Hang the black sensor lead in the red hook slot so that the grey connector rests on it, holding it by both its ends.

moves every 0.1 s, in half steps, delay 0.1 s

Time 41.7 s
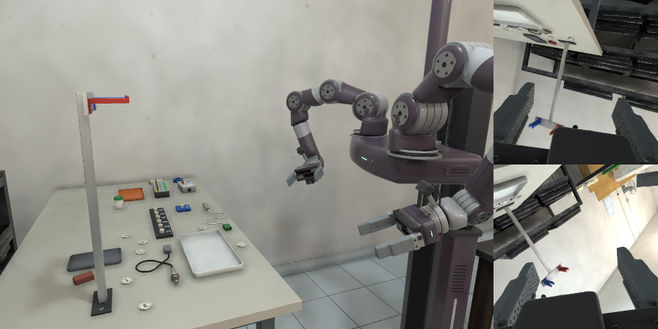C513 R552579537462507408587470461094e557511606 L567582418406535501500505400094e628496395

hold
B503498504
B510495513
R499500502 B519489526
L494500503 B529484539
B539480551
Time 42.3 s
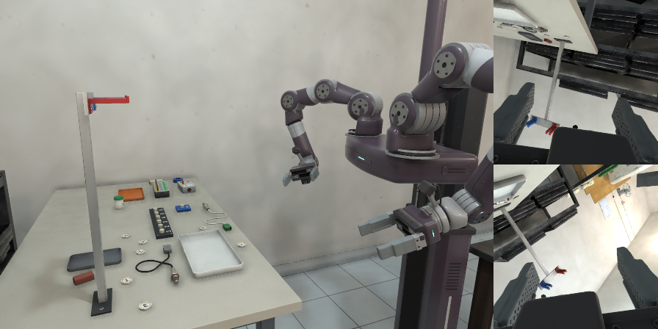C513 R544579536468508406590471467094e544511605 L567582418406535495507505400094e628496400

B547476561
B553473569
B557472574
B560471578
B561471579
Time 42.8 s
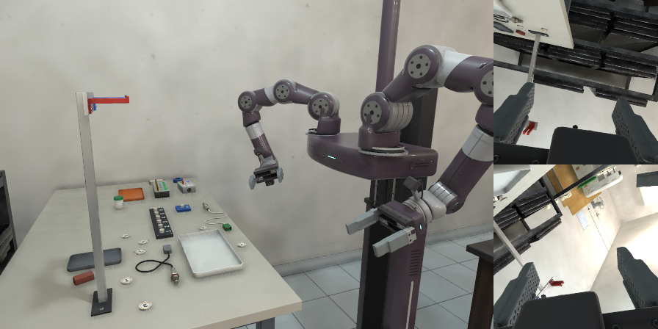C513 R511579527493507401595470491094e494511594 L563582419411535472532505405094e627496417

B560471577
B556472573
B551474567
B545478559
B537481548
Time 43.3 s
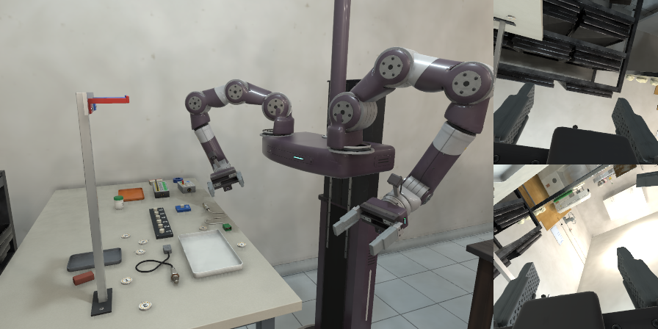C513 R480580510518507402594470515094e448511570 L558582418421535450555505416094e622496433

B527485536
L506498501 B517491523
B507496510
hold
hold
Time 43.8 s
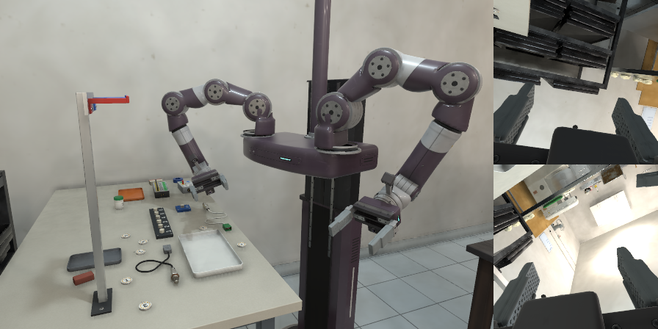C513 R473579504526507404593470522094e436511562 L558582418425535444561505421094e620496438

hold
hold
hold
hold
hold
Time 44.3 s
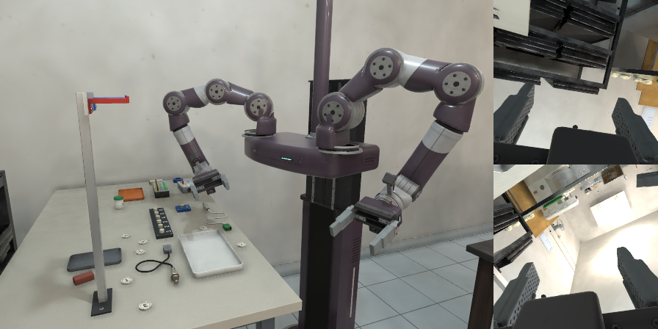C513 R473579504525507404593470522094e436511562 L558582418425535444561505421094e620496437

hold
R479508497505508512491 L484500505490512493491
R451520494511518526482 L463502509480526487482
R422532496520526543500 L441506516468544480500
R402542504529532556473 L428508520459558475491
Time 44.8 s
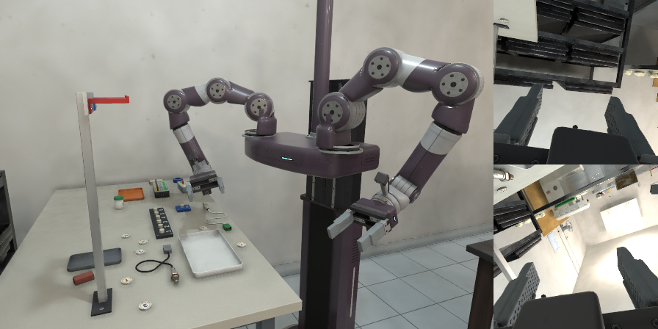C513 R464583503513518402598486510094e436508561 L551582420419535454546489412076e614497432

R390544518537534561500 L424508522456564476500
R390544531545532559464 L423508524456568481491
R393542546552526555500 L425508525455570487500
R398540558556522551500 L428508524455570491500
R405536574562520545500 L428508524455570496500
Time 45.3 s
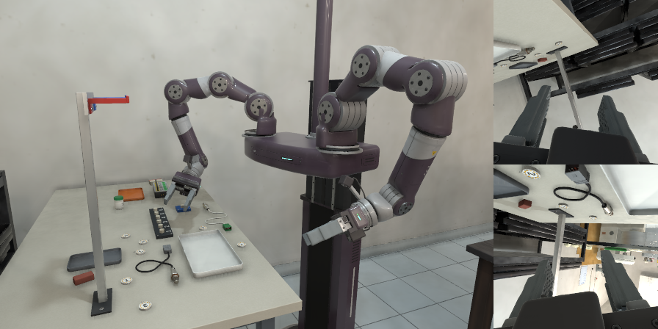C513 R436595511472551418592537492058e438499560 L531585426408538493485449416058e591496417

R414532587568518539500 L428508524454570498500
R425526600574514531500 L428510524453570502500
R440522611577510521500 L428510524454568505500
R463518619579508506500 L428510524454568509500
R484514621578506490500 L429510523454568514500
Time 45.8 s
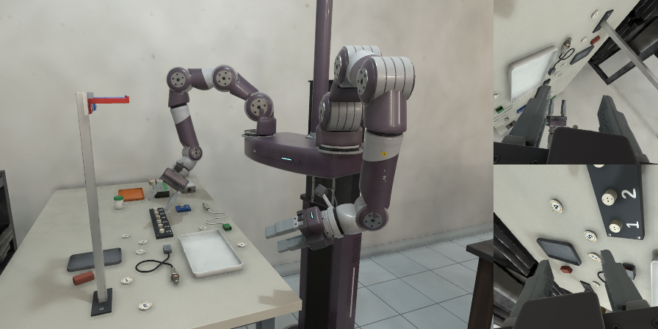C513 R419602537451579464581557516058e442487559 L511588432416542534448421467058e562495412

R519512604569504469500 L429512523456568519500
R554510577554502450500 L427514522456568522500
R586510538532500433500 L425516521454566525500
R606508505513500425500 L423516520455564528500
R619500494506500421500 L424516518457562533500
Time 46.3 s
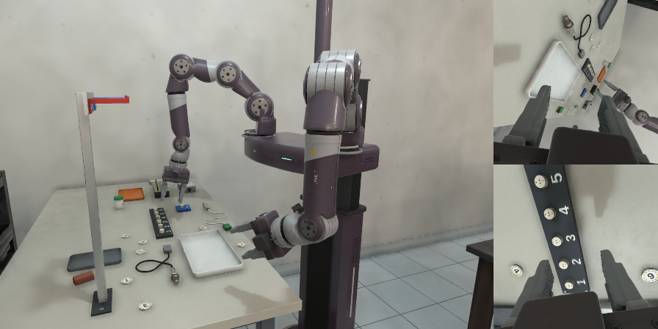C513 R434605553493600499594507532058e444479554 L492593438437546562465411531058e536498415

R622492493506500421500 L424518518458562536500
R611488485504500422500 L425522516458562539500
R590490472498500428500 L425522516458560539500
R558502431476504444500 L428524515459558542500
R524512393457510463500 L432526516462558545500
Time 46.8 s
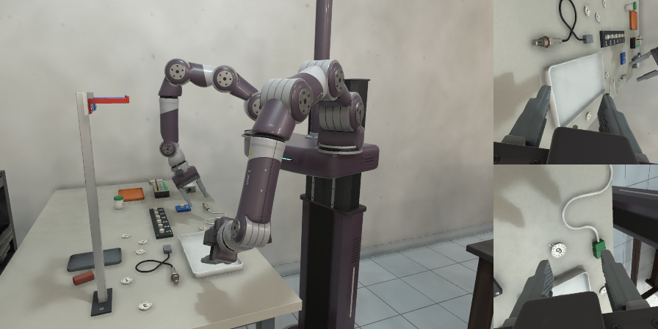C513 R458604545552585496581452534058e440486549 L472599442459554574523428565058e518506423

R491518374443514483500e476560485 L440528515463558548500
R465518376440516502500e480552491 L442530514462556550500
R442518384440516518500 L449532514463554551500
R427516395446518528500 L458534514464554549500
R421514411454518534500 L471532512466550545500
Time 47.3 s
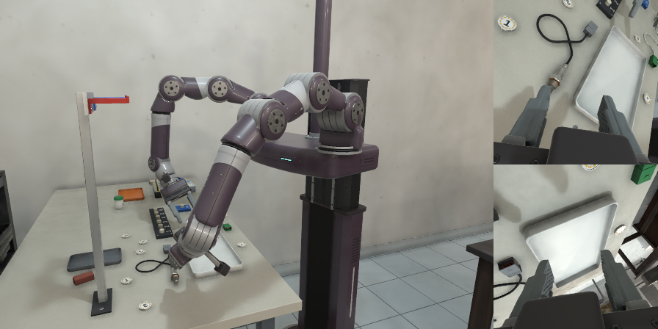C513 R448609514547573451586473543058e436499545 L458607447472563573579472554058e508517431

R424512431463516535500 L481530510472542539500
R441508454474512527500 L492522507479530530500e498522517
R461504475486510517500 L496512503488518518500
R483500489493506510500 L501504503495508509500
L502500501498502504500
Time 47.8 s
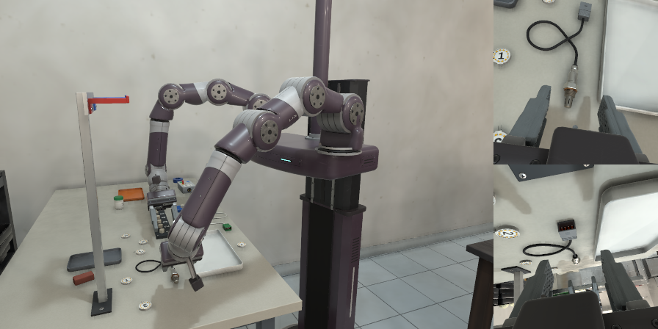C513 R434611503528570434592499538058e436504545 L454613448475568569594500535058e507521435

hold
hold
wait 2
R504498500 L506496501
hold
hold
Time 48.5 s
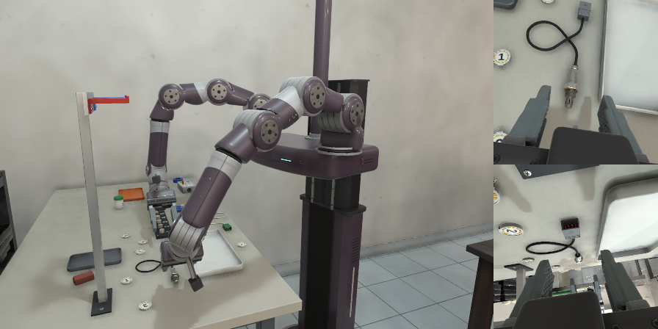C513 R434611503527569433593500538058e436504545 L455613448475568569594500535058e507521435

hold
R503508495500502500487 L496508511500500500487
R504520489500504500500 L490518522
R507528483500504500500 L486526531
R508532481500504500500 L483528536500500500500
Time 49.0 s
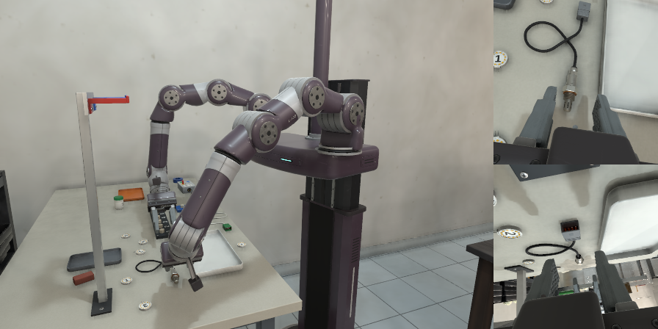C513 R435614502526569433593500536045e436507543 L453615451475568569594500535045e506524437

R508534481502504501500 L483530539500502500500
R508534481502504501500 L485530540
R507530483 L485528535
R508526486499502502500 L488524530
R506518489 L493516521
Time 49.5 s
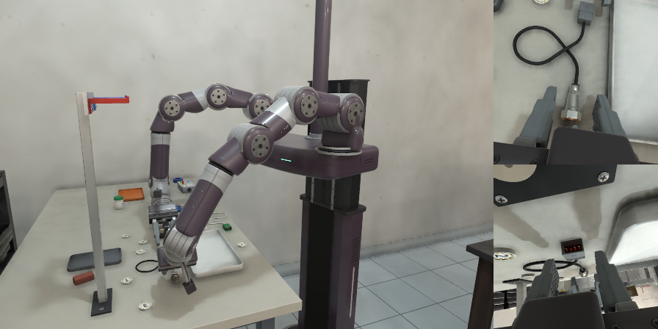C513 R436623497525570433594499534045e436516539 L449623461476568569594499534045e503532443

R506510494 L497510514
R502502496
R503500499 L502498501
hold
R502498501500500500460 L503498499500500500460
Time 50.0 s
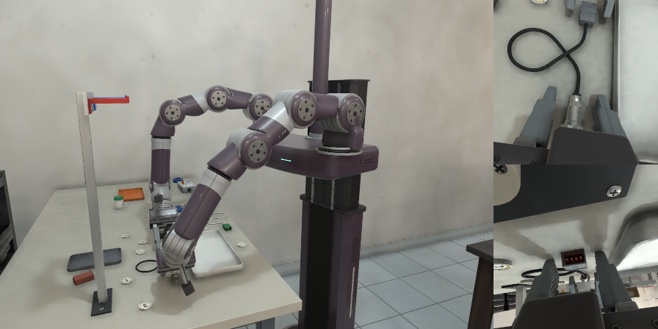C513 R436625495524570432594500533045e437517538 L448626463476568569594500534045e502533444

R502498501500500500460 L503498499500500500460
R502498501500500500460 L502498501500500500460
R503498499500500500490
R503498499500500500490
R503498499500500500490
R502498501
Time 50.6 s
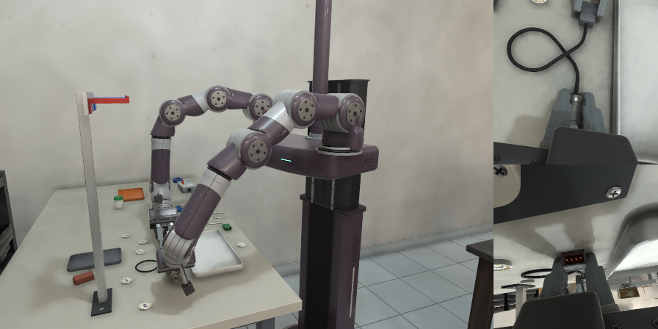C513 R436625496524570432594500533024e437517539 L448626463476568569594499534015e502534444

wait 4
R503480499502496505500 L503486499499496502500
R504456497501490512500 L505474498499492502500
R507428492501482519500 L508460498500488500500
R509408487503476524500 L512452495502486501500
R510398478504474527500 L512448491502484501500
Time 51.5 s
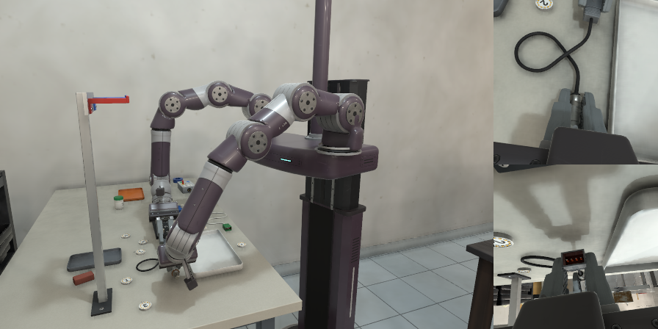C513 R437615495522573435591509541024e439502536 L448620463470568567591500540015e503523443

R513398473504472527500 L513450489504484502500
R513400468501472528500 L512452486504486502500
R514402466501472528500 L511456483504486502500
R515404465503472529500 L510458482503486504500
R514404462503472529500 L511460483503486504500
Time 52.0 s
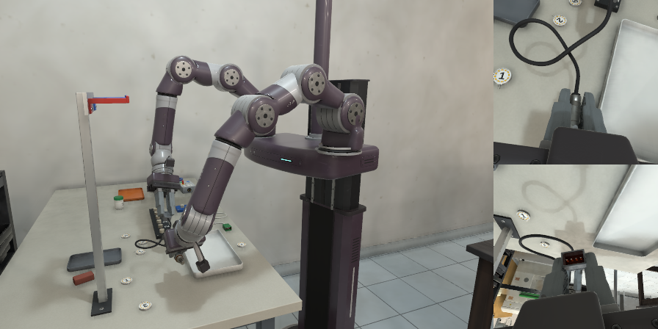C513 R439592488517579441575528560024e449480531 L451609459461567563585501552015e506512442

R516406458503472529500 L512462482503486504500
R517408457504472527500 L511462479503488504500
R517410457504472527500 L510464478503488504500
R515412456501472528500 L510466478503488504500
R516414454501472528500 L510468478502488505500
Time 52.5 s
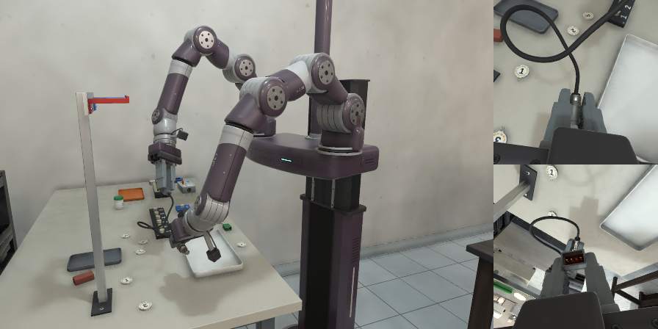C513 R443566477509585448546543578024e470456527 L453599454450564559577502563015e512501439

R516414454501474528500 L510468478503488506500
R518416455503474529500e551452498 L510470478504488505500e512490495
R516418454503472529500 L511470476503488506500
R516418454501472528500 L509470475503486506500
R516422454501474528500 L508474477503486506500
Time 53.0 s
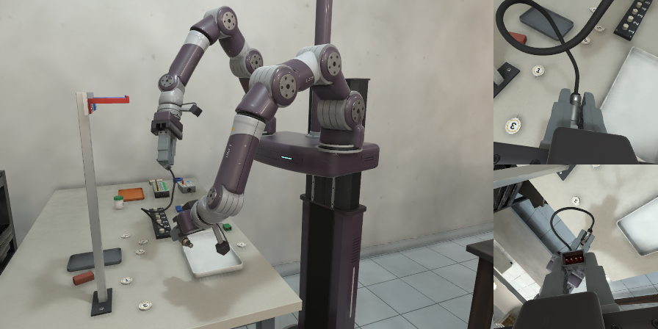C513 R447544464499587451513549586024e484444528 L456591447440559554569505572015e518496437

R516420454501474528500 L508472477503488506500
R518422455501474528500 L508474477503488506500
R518424455503474529500 L506474476505488507500
R516426454503472529500 L506478476504488509500
R515430456501472528500 L507478479504488509500
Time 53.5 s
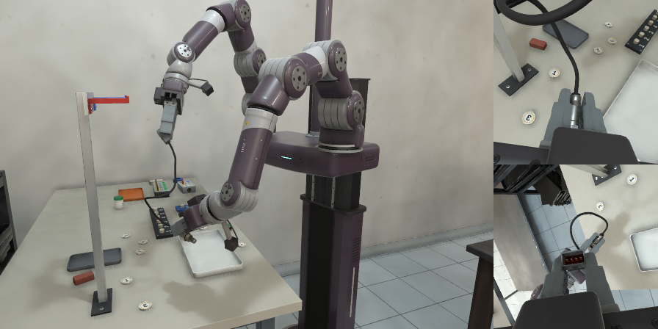C513 R450524452488586451479546586024e493440529 L457584440431553549560506580015e522493435

R516432458501474528500 L505478478504486509500
R515434460500474530500 L504478480504488509500
R513436459502474530500 L504480480506488510500
R512440461503474529500 L503482479506486510500
R511442463503474529500 L500484479506486510500
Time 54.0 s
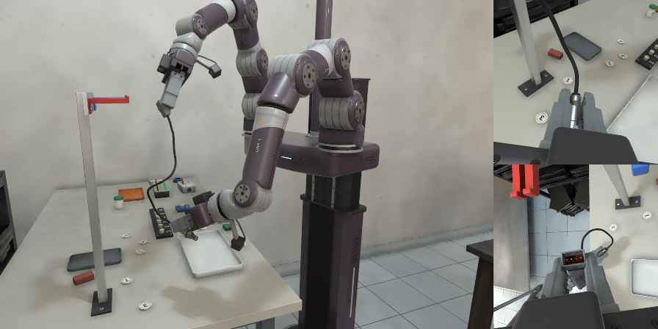C513 R454507441477583449448534578024e498439529 L458579434421545542550507586015e526492433

R509444466500472530500 L499484481508486511500
R508448468500472530500 L500486484509486512500
R505452471501474528500 L498488483509484512500
R503456474503474529500 L495488484508484514500
R500462479501474528500 L492490489508484514500
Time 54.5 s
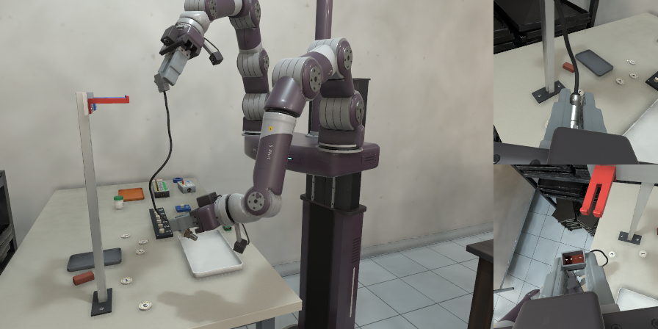C513 R455494431470577444424516563024e500439527 L458576428412533534537504593015e528495431

R497468485502476526500 L492494493511486513500
R495478493500484521500 L492496498508488511500
R496488500500490513500 L494498499505492507500
R498494504499494506500 L497498501503496504500
hold
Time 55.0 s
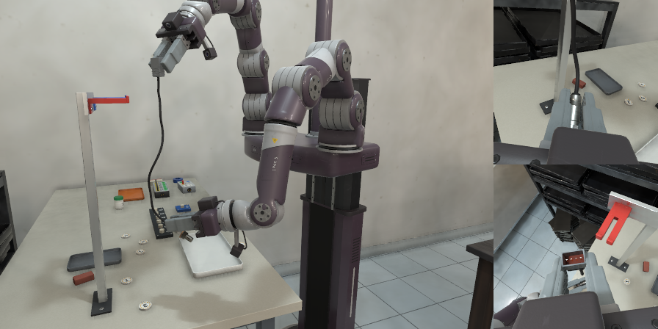C513 R454489428466572440413500550024e500439527 L456575426406522526527501596015e528499431

R501498503
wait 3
R502496505 L500498504
R501496507 L499498506
hold
hold
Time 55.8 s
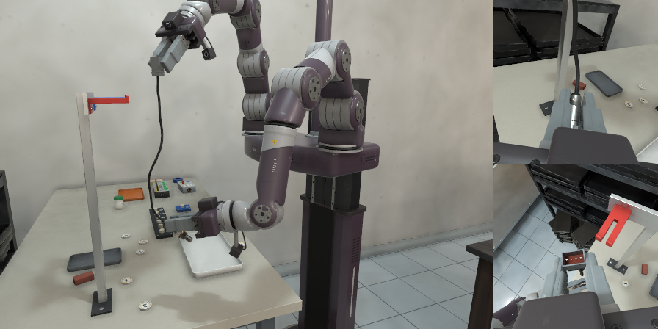C513 R454489428466572440413500549024e500439527 L455575427406522526527500596015e527499431

hold
hold
hold
hold
hold
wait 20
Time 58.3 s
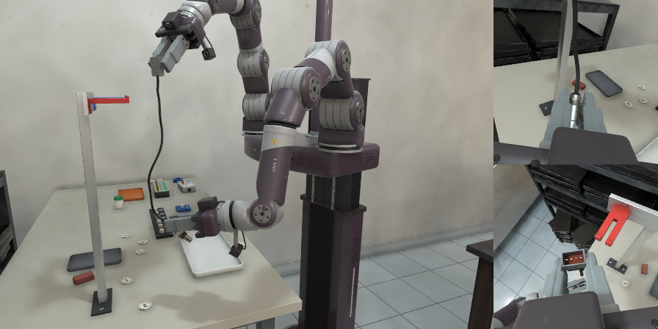C513 R454489428466572440413500549024e500439527 L455575427406522526527500596015e527499431

hold
hold
hold
hold
hold
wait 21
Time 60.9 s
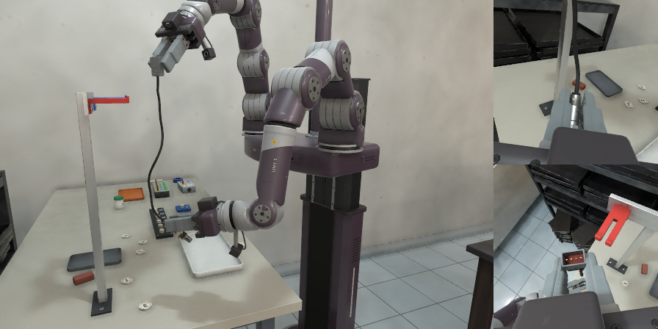C513 R454489428466572440413500549024e500439527 L455575427406522526527500596015e527499431

R489508503 L487508502501500503500
R478516502 L475518500502500505500
R469524499 L463526501503500506500
R465524497 L457530499502500508500
R467520498 L455528498502498508500
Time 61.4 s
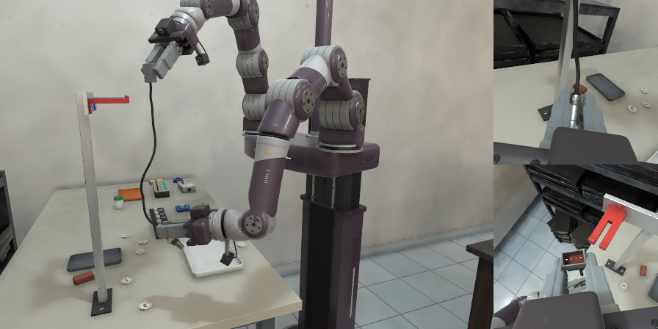C513 R448494427466572440413500549024e497441524 L448581426405517527527500596015e523508431

R471516498 L458524498502498508500
R474510497 L464518499502498508500
R478508495 L467516498501500510500
R476506494 L468510496501500510500
R473504495 L468508492501498510500
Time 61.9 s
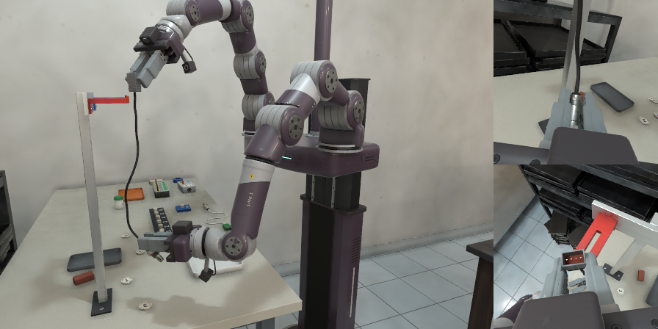C513 R441497425466572440413500549024e493444521 L438586425404508527527500596015e518521432

R470500493 L466504491502498508500
R468498492 L466502491504500509500
R468500492 L469502490503500511500
R473504492 L473504492503498511500
R481506497 L481508494501498510500
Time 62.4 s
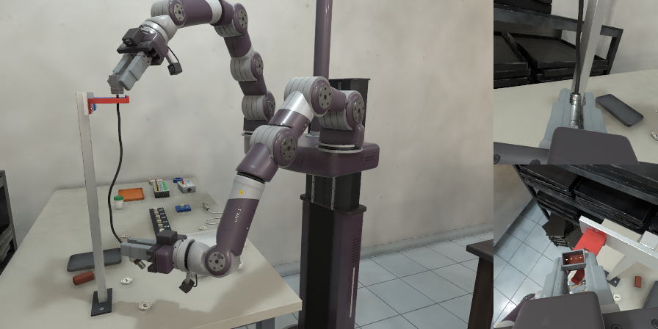C513 R432498422466572440413500549024e488448516 L429588422404498527527499596015e516532432

R488508501 L488510498501500510500
R496508503 L496508500502500508500
R501506503 L501506503502500505500
hold
hold
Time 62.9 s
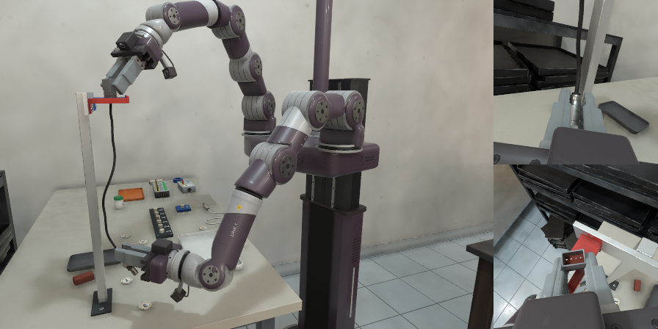C513 R431500422465571439413500549024e487448516 L428590421404492527527500596015e516541433

hold
L501498503500500500513
hold
hold
hold
L501498503499500502524
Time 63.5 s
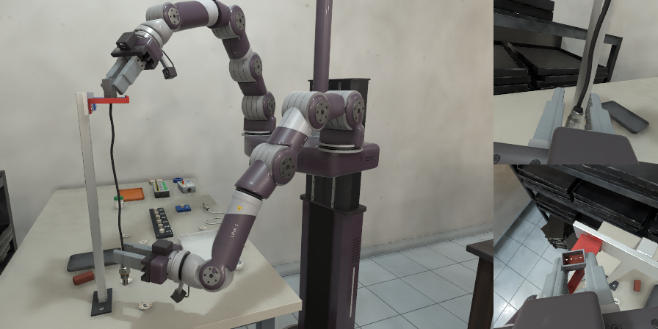C513 R431500422466571439413500549024e487449516 L428590421404492527527499596028e516541433

hold
hold
hold
R501502503503500499525 L504498500499500497506
L515500497499498493500
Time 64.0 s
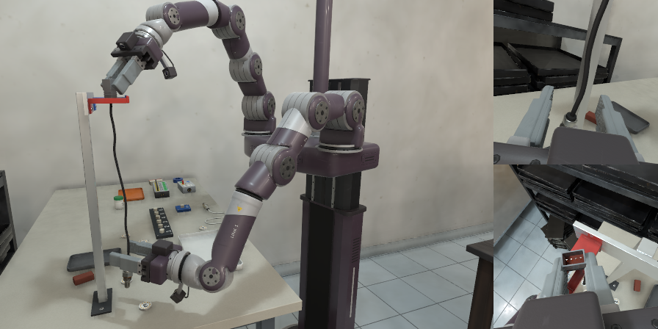C513 R431500422466571439413500549024e487449515 L428590421404491527527500596058e516541433

R503500506 L531498494498498487500
R508488514 L552496487494500478500
R515480526 L570488481491502470500
R528468545 L581480480490502467500
R535466562 L578476483490502467500
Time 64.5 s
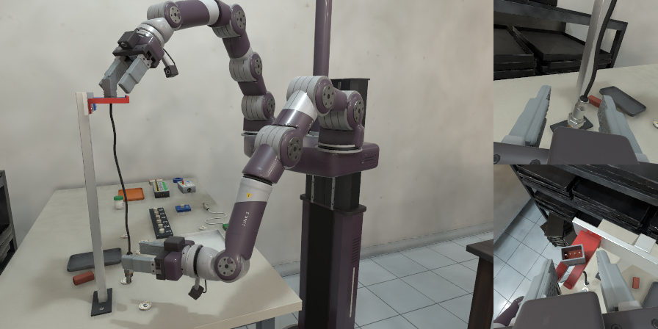C513 R433498425466572440413500549049e490445520 L440589417404510526526499597058e522521428

R540470574 L559476489493502476500
R539480571 L535482494495502484500
R529488555 L516492500
R518494535
R507498517
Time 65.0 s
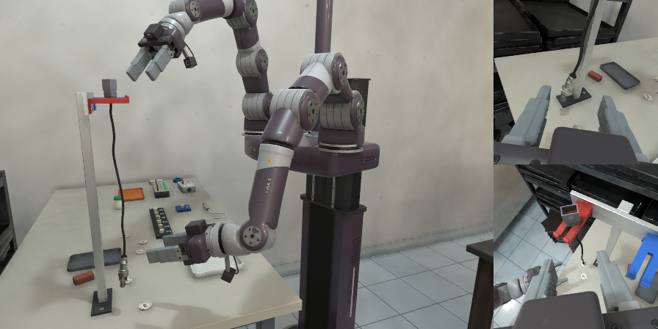C513 R441492440466572439413500549049e497438532 L451585415407526526526500596058e526510426

R503498506 L500498500
hold
hold
hold
hold
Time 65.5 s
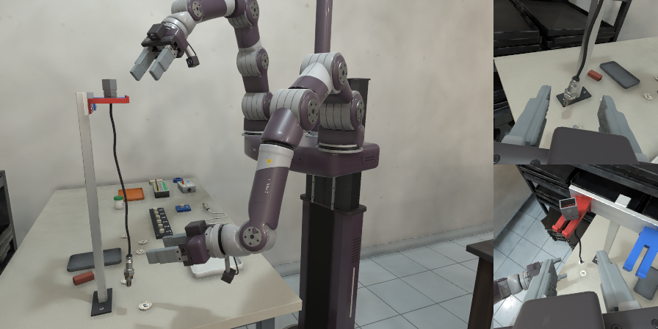C513 R442492442466572440413500549049e498437534 L451585415407526526527499596058e526510426

hold
hold
hold
hold
hold
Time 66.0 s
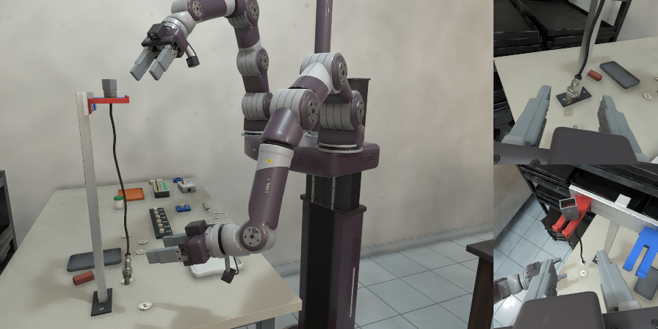C513 R442492442466572440413500549049e498437534 L451585415407526526527499596058e526510426

hold
hold
hold
hold
hold
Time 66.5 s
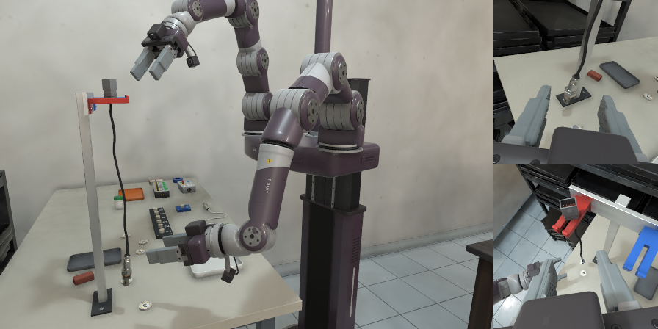C513 R442492442466572440413500549049e498437534 L451585415407526526527500596058e526510426

hold
hold
hold
hold
hold
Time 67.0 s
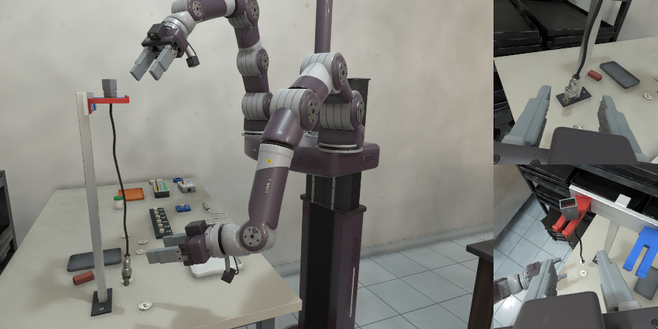C513 R442492442466572440413500549049e498437534 L451585415407526526527500596058e526510426

done
